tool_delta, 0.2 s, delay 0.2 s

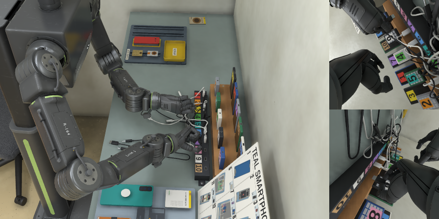R 133 1031 858, 92 37 -10, 11 0 99, 4, tips 15 27 90, 15 49 92, 5 37 53, -9 36 47, -18 35 43. L 100 965 998, 84 14 53, -54 16 82, 13, tips 14 -22 90, 14 -57 91, 5 -36 62, -8 -34 56, -18 -33 50. Base. Camera 1109, 0 71 71, 100 0 0

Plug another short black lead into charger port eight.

R501517518494499497496t501505498i501496498m500500502r500500500l500500501 L506495496501500500500t499501500i500500500m500499500r500500500l501500500 B500500500
